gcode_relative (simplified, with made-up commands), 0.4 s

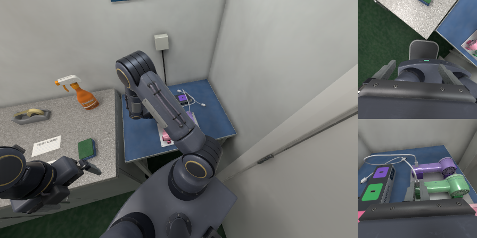R 357 -348 71, -43 -76 -49, -86 50 -2, 11. L 251 126 308, 0 0 -100, 2 -100 0, 110. Base. Head -45 58. Camera 20 -48 736, 38 -38 -85, -71 -71 0

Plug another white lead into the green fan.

T1 G91 G1 X-0.2 Y-1.5 Z-1.4 A1.5 B-1.0 C-0.1 S0.1
